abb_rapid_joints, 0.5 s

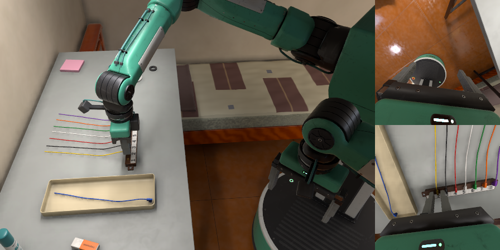R joints -51 117 33 90 108 -70 61, 574 -528 44, -1 0 -100, -71 -71 0, 16. L joints 90 9 -77 98 -88 103 -91, 496 -66 150, 0 0 -100, 0 -100 0, 110. Torso joints 489. Camera 926 -7 702, -56 -47 -69, -65 76 1
T_ROB_R: MoveAbsJ [-50.8,117.1,33.0,90.1,107.7,-69.9,60.6], vmax, fine, tool0;
T_ROB_R: g_MoveTo 16.4;
T_ROB_L: MoveAbsJ [90.3,9.3,-76.8,98.3,-87.9,103.1,-90.8], vmax, fine, tool0;
T_ROB_L: g_MoveTo 110.0;
Set_torso [488.9];

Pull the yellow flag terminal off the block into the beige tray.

T_ROB_R: MoveAbsJ [-52.2,117.4,32.7,90.1,107.4,-68.3,60.8], vmax, fine, tool0;
